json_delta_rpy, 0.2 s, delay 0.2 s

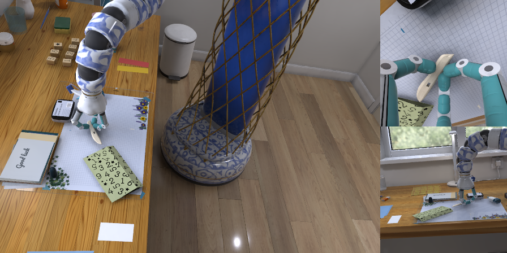R 822 -14 763, 0 0 -100, -96 28 0, 9, tips 0 -21 133, 7 5 133, -7 5 133. Camera 1243 620 1583, -60 -37 -71, -67 72 19

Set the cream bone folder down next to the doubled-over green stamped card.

{"arm": {"position": {"x": 2.9, "y": 9.3, "z": 0.0}, "grip": 0.00}}
